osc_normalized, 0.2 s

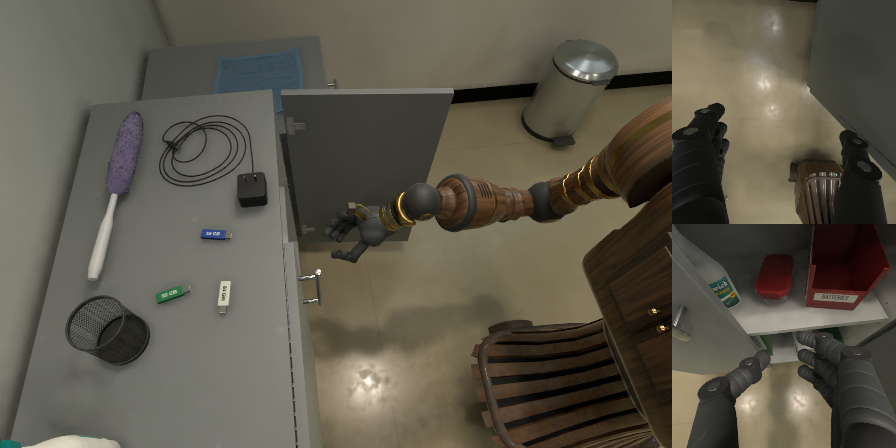R 583 -313 151, 74 0 -67, 0 -100 0, 31, tips 0 -25 145, 23 23 146, 0 23 147, -23 23 146. L 709 327 162, 0 0 -100, 0 -100 0, 126, tips 0 76 145, 23 -74 147, 0 -74 147, -23 -74 147. Camera 621 136 1006, -4 -51 -86, -100 9 0

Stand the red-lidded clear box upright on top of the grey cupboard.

[0.044, -0.014, -0.005, -0.003, -0.006, -0.007, 0.22, 0.000, -0.082, -0.001, 0.000, 0.077, 0.005, 0.000, 0.081, -0.002, 0.000, 0.086, 0.001, 0.000, 0.000, 0.000, 0.000, 0.000, 0.000, -1.00, 0.000, 0.000, 0.000, 0.000, 0.000, 0.000, 0.000, 0.000, 0.000, 0.000, 0.000, 0.000]
